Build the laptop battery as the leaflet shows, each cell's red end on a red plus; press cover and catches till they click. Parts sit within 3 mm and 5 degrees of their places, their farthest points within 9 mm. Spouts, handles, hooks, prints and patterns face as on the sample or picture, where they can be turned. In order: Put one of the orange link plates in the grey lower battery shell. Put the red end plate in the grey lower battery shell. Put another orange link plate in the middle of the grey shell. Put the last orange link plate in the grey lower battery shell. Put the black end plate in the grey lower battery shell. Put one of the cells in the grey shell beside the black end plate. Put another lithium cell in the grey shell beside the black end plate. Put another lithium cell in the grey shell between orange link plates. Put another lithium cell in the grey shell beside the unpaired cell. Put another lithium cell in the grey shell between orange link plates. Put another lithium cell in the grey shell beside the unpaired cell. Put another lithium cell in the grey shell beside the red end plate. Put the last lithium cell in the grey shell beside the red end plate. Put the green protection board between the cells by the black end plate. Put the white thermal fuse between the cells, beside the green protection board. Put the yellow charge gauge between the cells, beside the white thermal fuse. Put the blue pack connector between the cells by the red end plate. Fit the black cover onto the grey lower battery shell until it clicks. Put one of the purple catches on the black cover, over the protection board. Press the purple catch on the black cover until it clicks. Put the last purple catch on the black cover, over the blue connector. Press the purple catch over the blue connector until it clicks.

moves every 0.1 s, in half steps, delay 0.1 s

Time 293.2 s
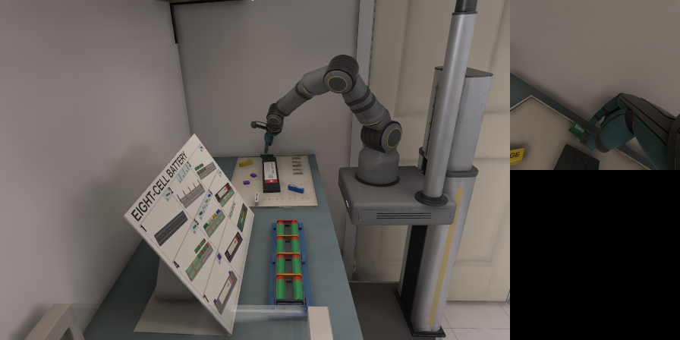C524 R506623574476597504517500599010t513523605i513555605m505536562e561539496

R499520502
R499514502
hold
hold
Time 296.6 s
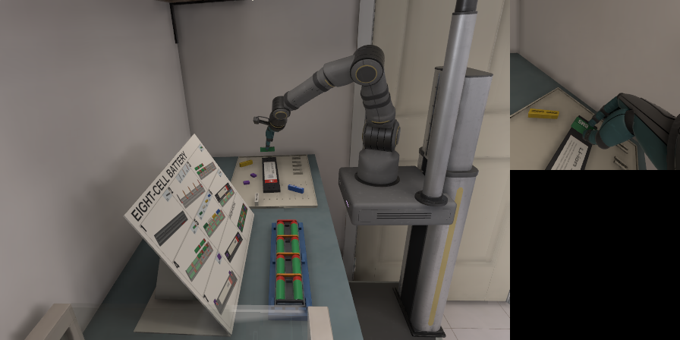C524 R506612551476597502505500600001t513529604i514548605m505538553e577532488

R503500357498462499500
R503500357498460499500t502511496e572494484
R503500357498460499500e565496487
R502500358498460499500e558498489
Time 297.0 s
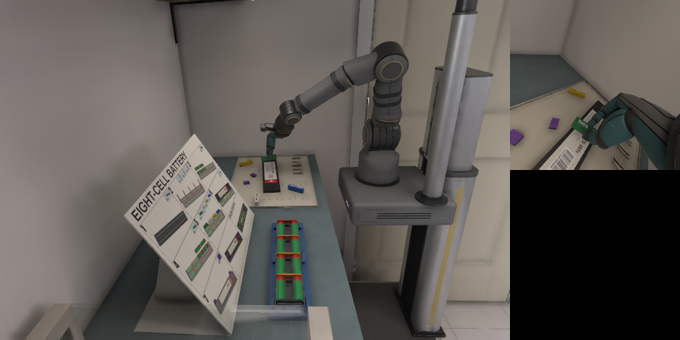C524 R507612527476597496483500599001t513529604i514548605m505538553e590530484

R500500357498462499500e550500490
R500500357498462499500e542502491
R500500357500462500500e535504494
R502500358500460500500e528504493
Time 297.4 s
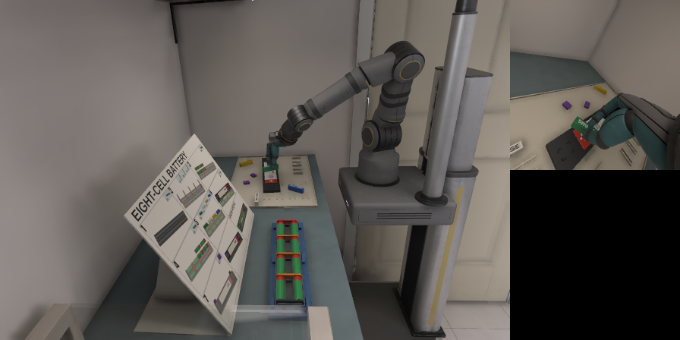C524 R507612503478597491462500592001t513529604i514548605m505538553e599530482

R502500358498460499500
R502500358498460499500
R502500358497460500500
R502500358497462500500
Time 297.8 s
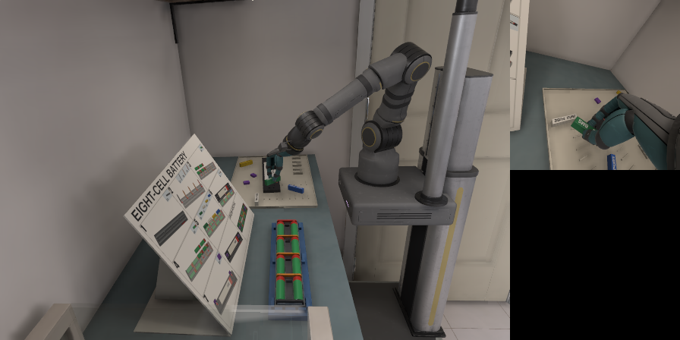C524 R508612479481597486442500581001t513529604i514548605m505538553e602531480

R500498357497462500500
R500500357498462499500
R502500358498460499500
R502500358498460499500
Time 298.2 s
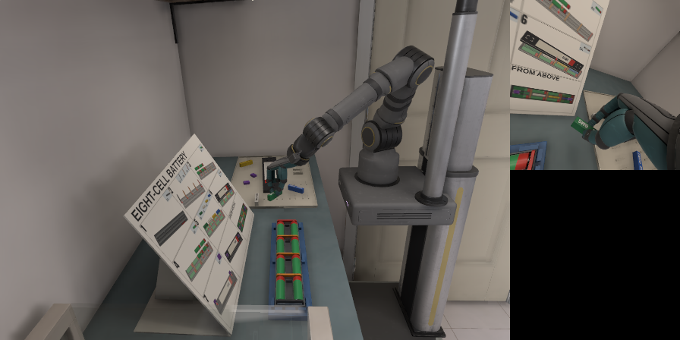C524 R508612455484597482426500567001t513529604i514548605m505538553e603533476

R501498360498460499500
R501498360498460499500
R501500360498460499500
R500500357497460500500
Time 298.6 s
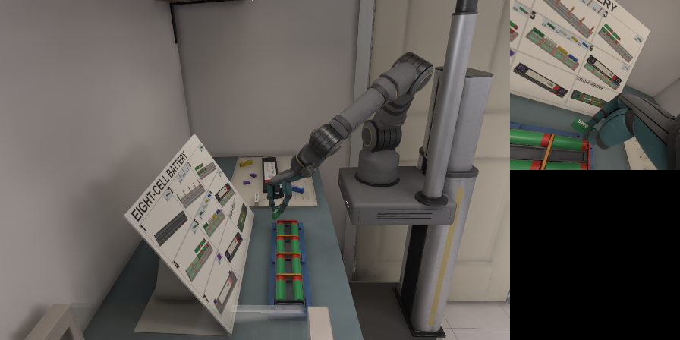C524 R509612432489597479413501548001t513529604i514548605m505538553e600537471

R500500357497462500500t503511497
R499498359497462500500
R501498360500464500500
R501500366500468500500
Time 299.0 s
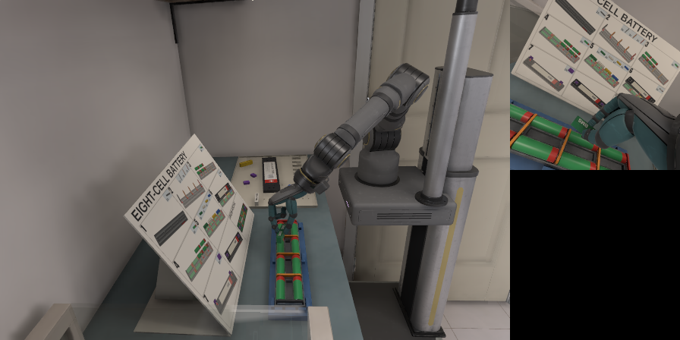C524 R509612408494597477404501528001t515529604i514548605m505538553e595542464

R500502374497474500500
R499504389497482500500
R500506404497488500500
R500512427
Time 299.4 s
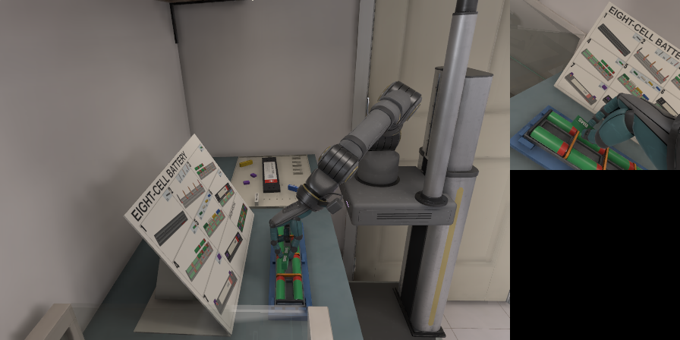C524 R509612387498597477401501515001t515529604i514548605m505538553e588552457

R500518450
R501524473
R498524489
R500522497
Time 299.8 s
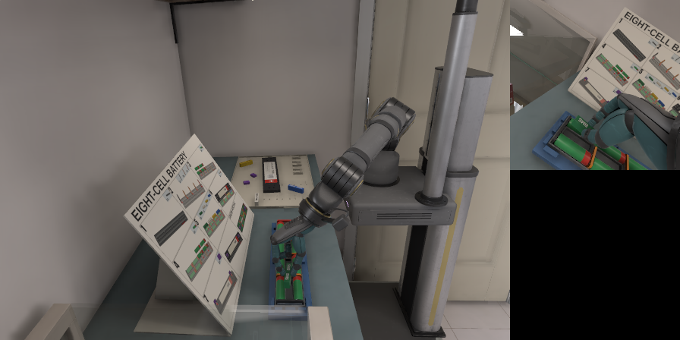C524 R510616378498597476401501513001t515529604i514548605m505538553e584561452

R499518502t500511496
R499514502
R499510502
hold
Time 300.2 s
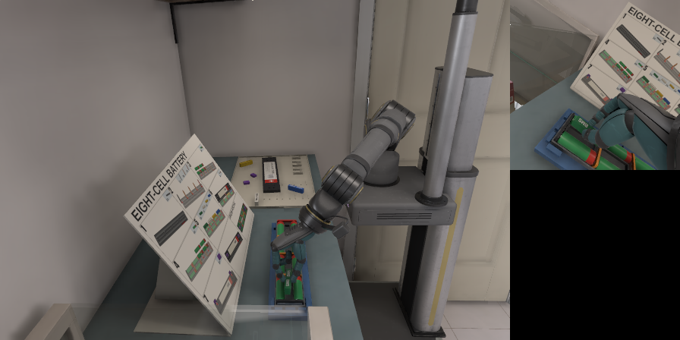C524 R510619378498597476401501513001t514529604i514548605m505538553e584562451

hold
hold
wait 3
R502500501512492501500
R500502500523484503500
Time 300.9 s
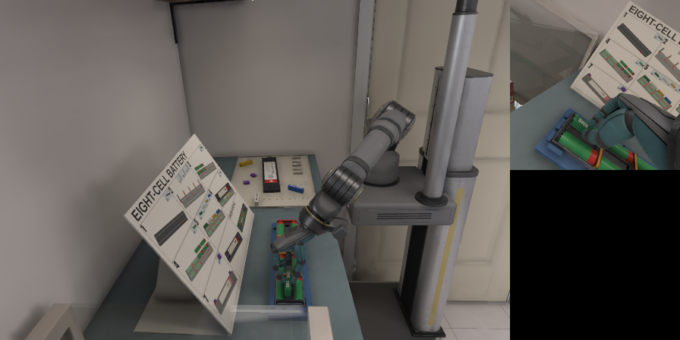C524 R510619378498597476401501513001t514529604i514548605m505538553e584563451

R500506497529484502500
R498510499527490501500
R498510499523496500500
R500510500516500499500
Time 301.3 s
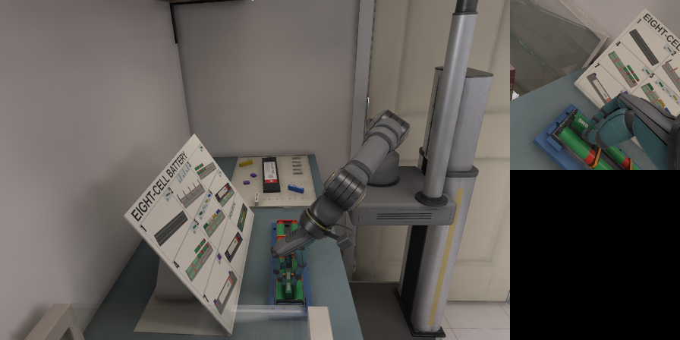C524 R510620378498600491400499505001t514529604i514548605m505538553e580568450

R502508501
R503506502
R503504502
R502504501
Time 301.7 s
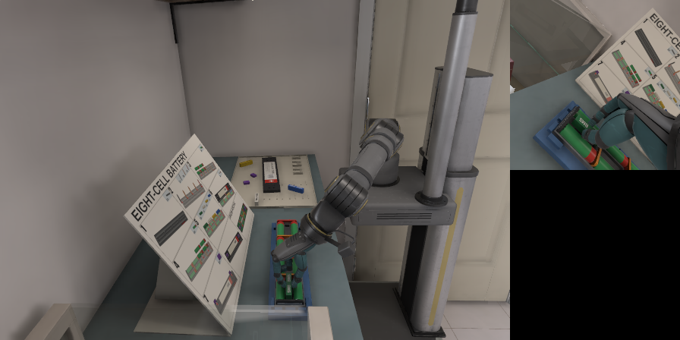C524 R510622378498600496400498505001t514529604i514548605m505538553e577574449

R500502500
R498502499
R498502499
hold
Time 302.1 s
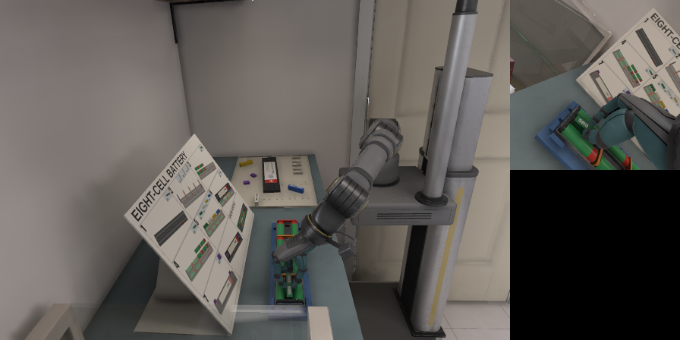C524 R510622377498600496400499505001t514529604i514548605m505538553e577575449

hold
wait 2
Rt500505498i500494498
Rt500499500i500499500
Ri500501500
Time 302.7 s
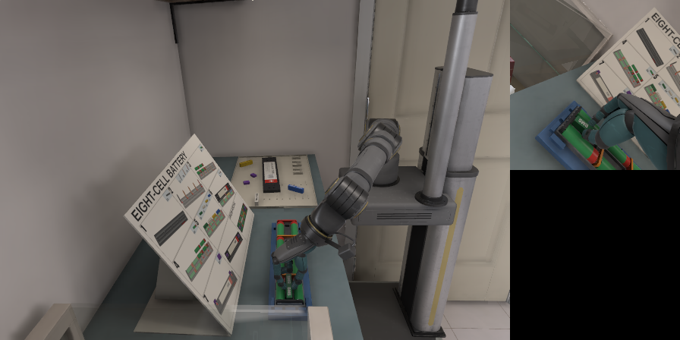C524 R510623377498600496400499505001t514529604i514549605m505538553e576576449

Rt500498500i500502500
Rt500498500i500503500
Rt500496500i500503500
Rt500496500i500504500
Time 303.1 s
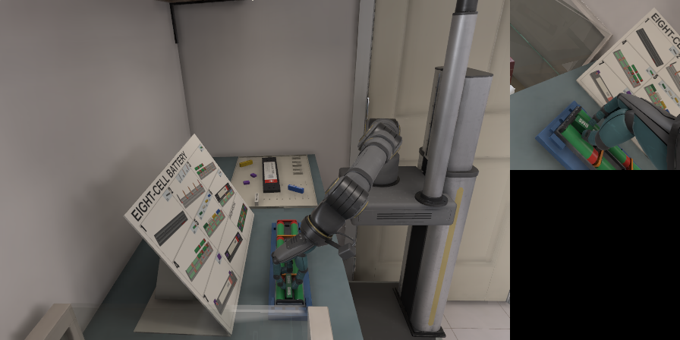C524 R510622377498600496400499505003t514528604i514550605m505538553e576576449

Rt500495501i500504500
Rt500495501i500504500
R499498502t500494501i499504501
Ri499504501
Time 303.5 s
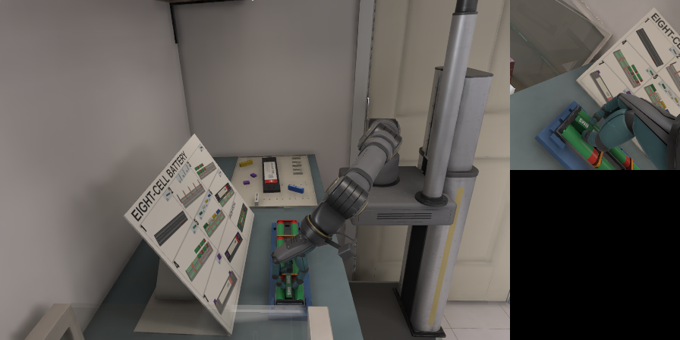C524 R510622377498600496400499505005t514527603i514552604m505538553e576576449

Rt500494501i499504501
Rt500495501i500504501
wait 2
Rt500496501
R500492503
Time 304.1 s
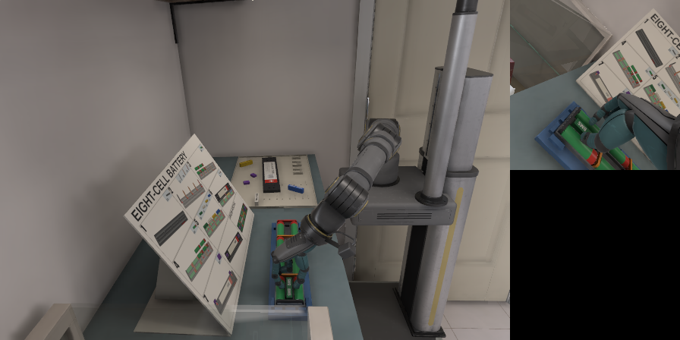C524 R510622377498600496400498505009t514524604i514553605m505538553e576576449

R499476504
R498458513
R495444526t499502500i499499500m500499504
R494446538t499503500m500500505
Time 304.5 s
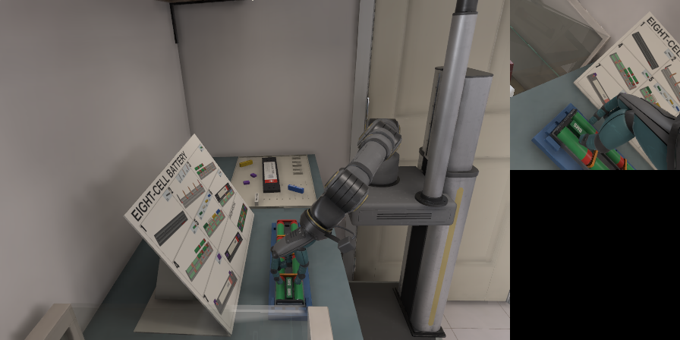C524 R510618378498600496400499505013t514521605i514556606m505538553e576575449

R495456544m500500505
R497472538m500500503
Rm500500502
Rm500500502
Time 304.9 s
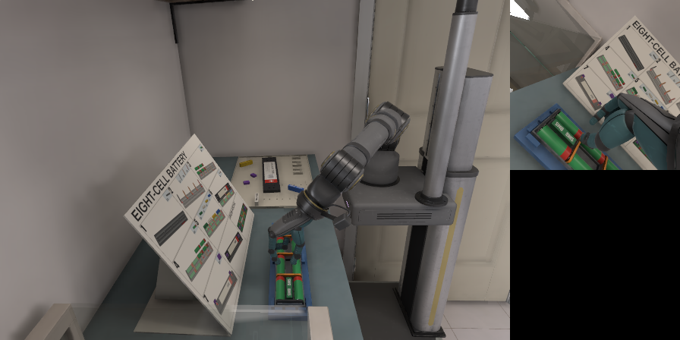C524 R509611384498600496400499505010t513524605i513555606m505537558e580563452

R498498506m500500502
Rm500500502
Rm500500502
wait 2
Rt500499500i500501500m500500502
Rt499492501i500510501m499500509
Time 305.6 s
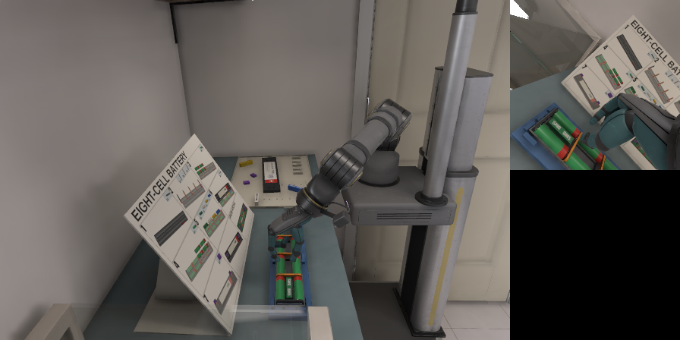C524 R509611385498600496400499505009t513524605i513555606m505537562e581562452

Rt499480501i501522501m499510528
Rt500471499i504527499m498535540
Rt500472497i504524497m499547534
Ri503515497m499540517
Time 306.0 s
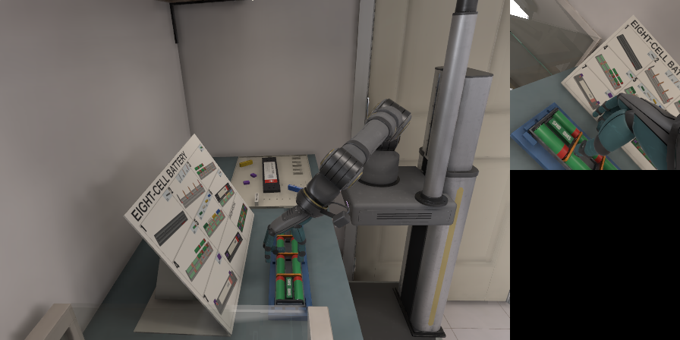C524 R509611385498600496400499505050t512503606i515578606m504553597e581562452

Rt500491498i502508498m500526503
Rm500512500
Ri501501500
hold
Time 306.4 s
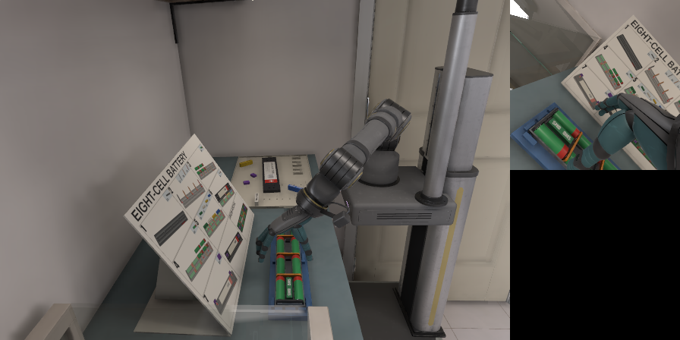C524 R509611385498600496400499505081t512490603i518589604m503588606e581562452

hold
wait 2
R501498518t500510501i500493501m500496499
R504498541t500515501i500487501m500491499
R510496570t500516501i500486501m500489500
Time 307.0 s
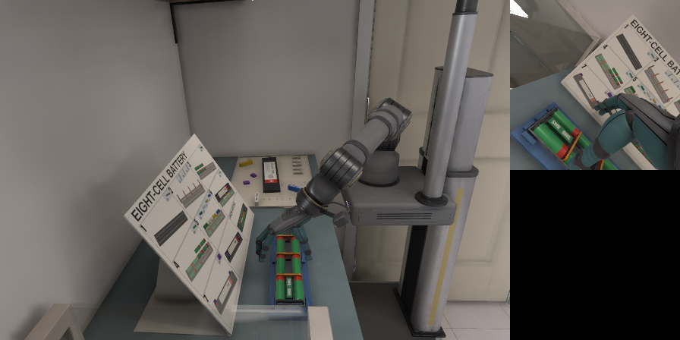C524 R509611386498600496400499505079t512494604i518585605m503587605e582561453

R514498594t500513500i500488500m500487500
R517498616503500500500t500513500i500488500m500487500
R520500633t500513500i500489500m500488500
R521500644504500498500t500513500i500488500m500488500
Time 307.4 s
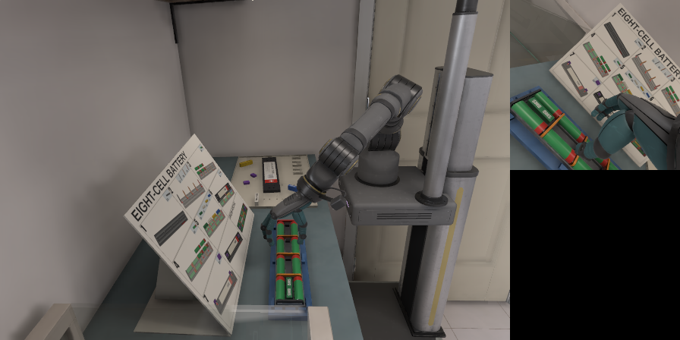C524 R511611401498600496400498505047t512511604i518569605m504572605e589548459

R522502650t500510500i500489500m500488500e540426583
R521502651t500502500i500494500m500489500
R518502652504500498500t500502500i500495500m500495500
R511502651t500499500i500498500m500501500
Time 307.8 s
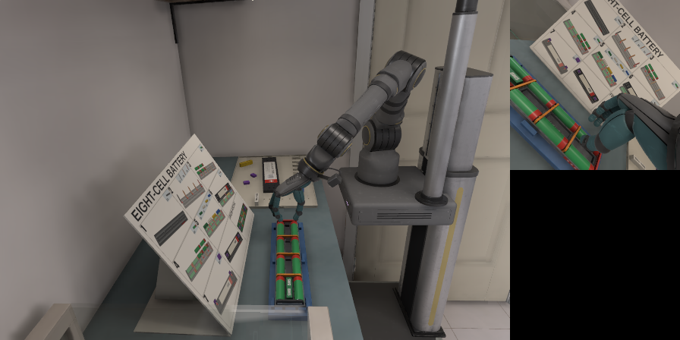C524 R514610425498600497400498505025t512521604i518558606m504558605e596535473

R499502650504500498500t501505499i500495499m500500499
R482504647t500501500i500499500m500498500
R465504642502500497500t500502500i500498500m500499500
R446504635502500497500t500505499i500497499m500498500
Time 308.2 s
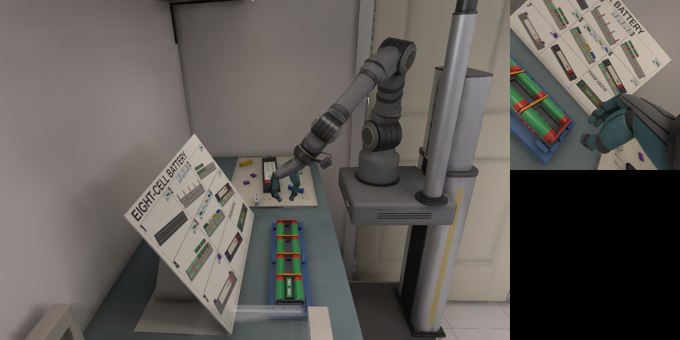C524 R514611449499600498400499504021t513523604i518555605m504557605e597527490

R432502626504500498500t500500501i500501500m499500500
R425504616t500499500m500499500
R424506603503500500500
R431514588t500499500
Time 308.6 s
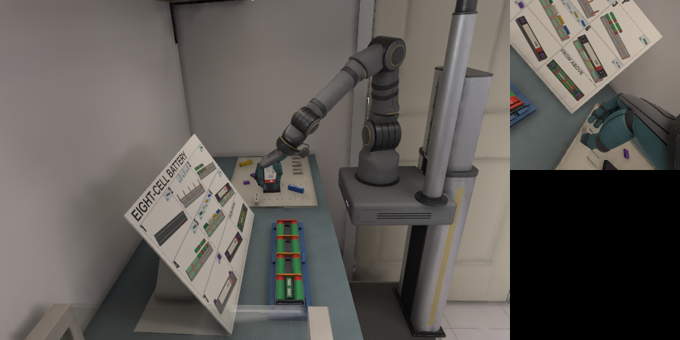C524 R503611469500600500400500504020t513523604i518555605m503557605e593526498

R443522572
R462532547
R479536527
R492532511
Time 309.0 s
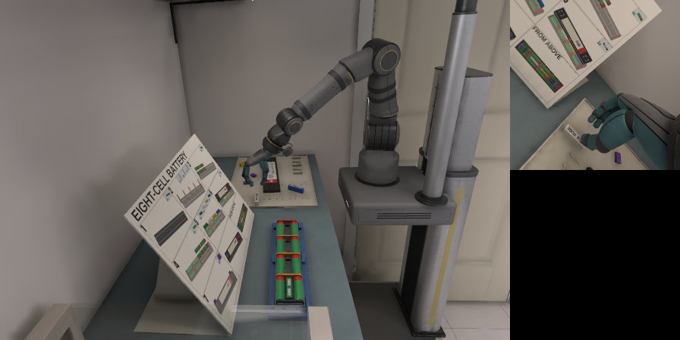C524 R494615480500600500400500504021t513523604i518556605m504556605e587527494

R498524506
R499516504
R499510502
R499506502
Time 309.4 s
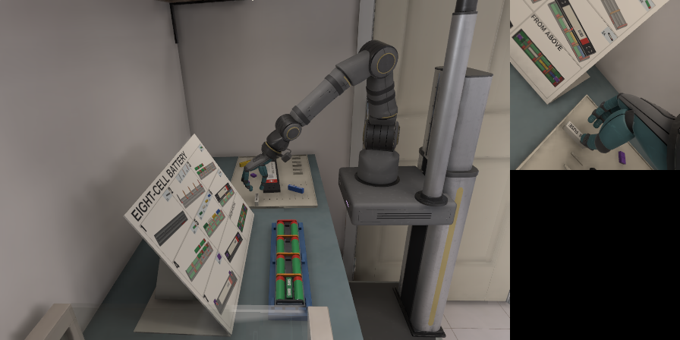C524 R494619481500600500400500504021t513523604i518556605m504556605e585528492

hold
hold
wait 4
R499510494
R499518492
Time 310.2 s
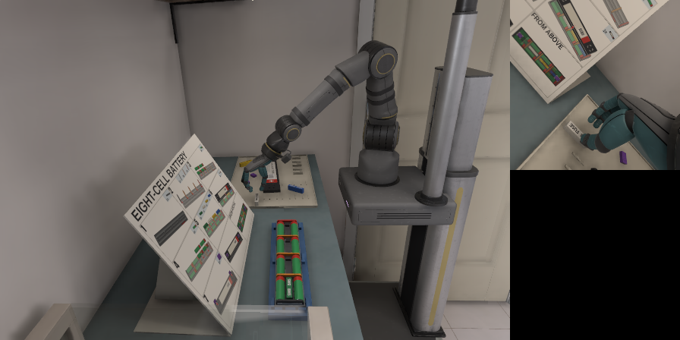C524 R494620481500600500400500504021t513523604i518556605m504556605e584529491

R499528492
R499530494
R500528500
R500522500
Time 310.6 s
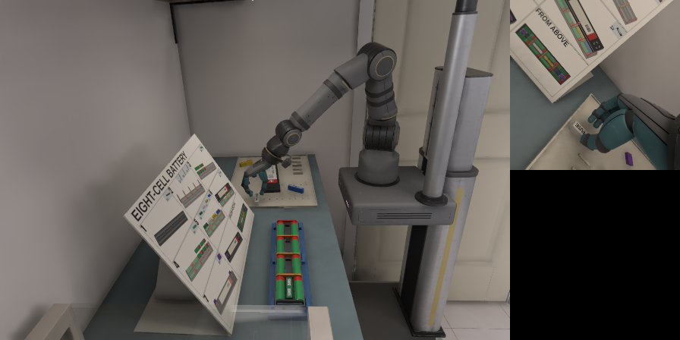C524 R494624479500600500400500504021t513523604i518556605m504556605e583530489

R499516502
R499512502
hold
hold
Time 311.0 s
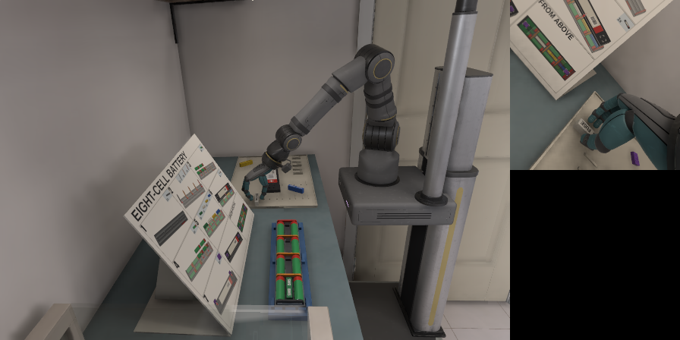C524 R494627479500600500400500504021t513523604i518556605m504556605e581531487

hold
hold
R502500501t500505500i500495500m500496500
R502502501
Rt500505500i500495500m500495500
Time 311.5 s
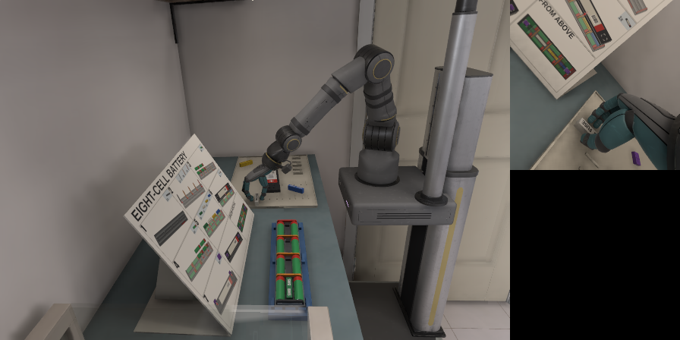C524 R494627479500600500400500504017t513524604i518554605m504555605e581531487

Rt500505500i500495500m500495500
R499500502t500504500i500495500m500495500
Rt500501500i500498500m500495500
Rt500503499i500498499m500500499
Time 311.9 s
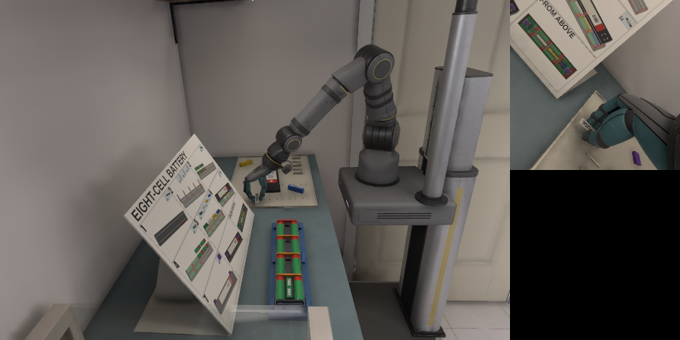C524 R494627479500600500400500504009t513528605i518549606m504550606e581531487

R499498502t501507498i499496498m500499499
R499492502t501512496i499493497m500499498
R499482502m500497498
R499468502i500492498
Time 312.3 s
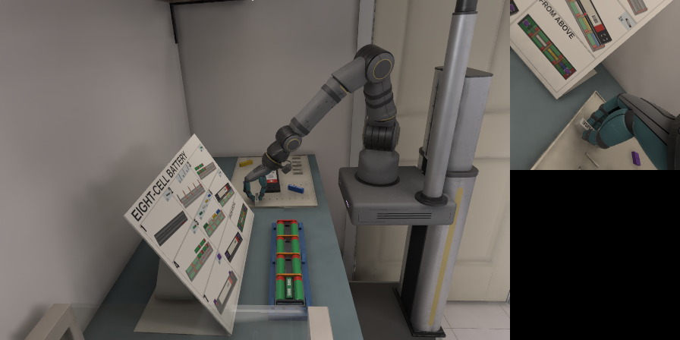C524 R494627479500600500400500504008t513529604i517549605m503550605e581531487

R499456502m500496499
R500452500
R500456500
R500470503
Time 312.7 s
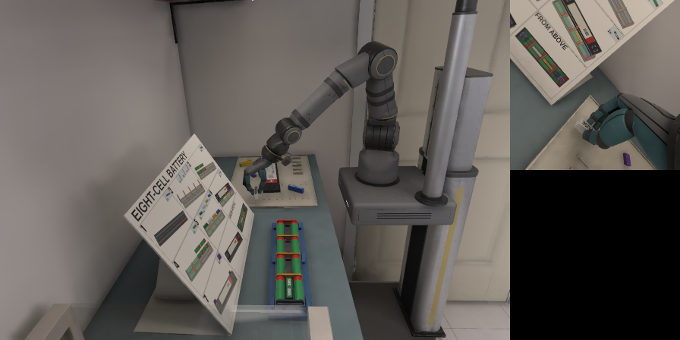C524 R494620479500600500400500504007t513529604i518548606m503550605e584529490

hold
hold
R499498502
hold
hold
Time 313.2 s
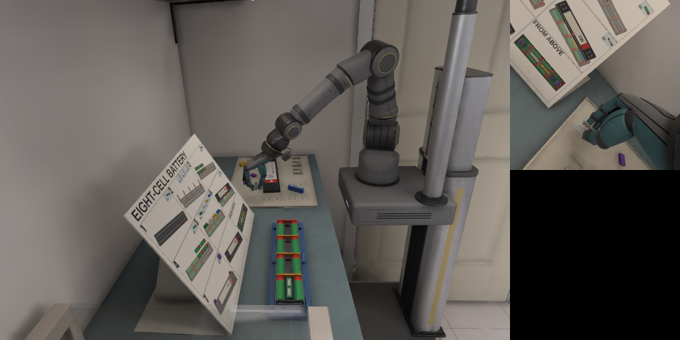C524 R494618479500600500400500504007t513529604i518548606m503550605e585528492

R508486493
R519472484
R538466466
R554468445500502500500e547488521
R557480418499502502500e542496497
